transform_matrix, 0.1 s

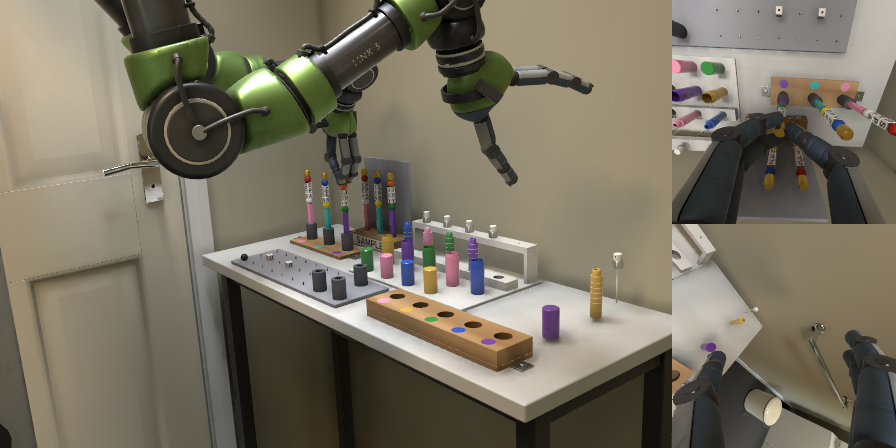R 578 -349 300, 78 -24 -58, 47 -39 79, 126, tips 0 -75 146, 12 74 147, -12 74 147. L 653 226 167, 0 -1 -100, 5 100 -1, 0, tips 0 9 145, 12 -9 147, -12 -6 145. Base. Camera -174 -952 416, 55 80 -24, 81 -58 -7
right matrix: 0.412 0.467 0.783 0.578 0.890 -0.390 -0.235 -0.349 0.195 0.794 -0.576 0.300; gripper: 0.126; thumb: 0.000 -0.075 0.146; index: 0.012 0.074 0.147; middle: -0.012 0.074 0.147
left matrix: -0.999 0.047 -0.003 0.653 0.047 0.999 -0.006 0.226 0.002 -0.006 -1.000 0.167; gripper: 0.000; thumb: 0.000 0.009 0.145; index: 0.012 -0.009 0.147; middle: -0.012 -0.006 0.145
base: 0.000 0.000 0.000

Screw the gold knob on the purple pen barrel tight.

left matrix: -0.901 0.433 0.003 0.654 0.433 0.901 -0.003 0.225 -0.004 -0.001 -1.000 0.167; thumb: 0.000 -0.004 0.139; index: 0.012 0.002 0.142; middle: -0.012 0.002 0.142
